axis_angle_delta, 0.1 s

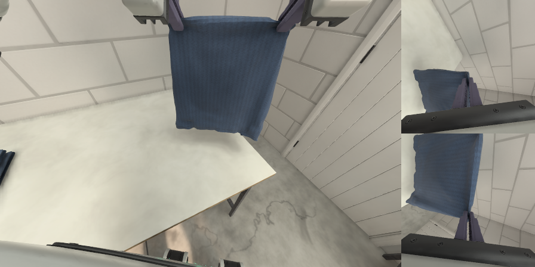R 541 -116 446, 85 0 -53, 53 0 85, 6. L 542 121 444, 85 0 -53, 53 0 85, 7. Base. Head 8 46. Camera 150 11 484, 69 10 -72, 14 -99 0

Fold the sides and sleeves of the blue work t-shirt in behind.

right position: 0.0 0.1 0.0; rotation: -0.72 -0.65 0.25 0.2; gripper: 0.4
left position: 0.0 0.2 0.1; rotation: -0.48 -0.61 0.63 0.1; gripper: 0.6
base: 0.0 0.0 3.2
head: 0.1 0.0
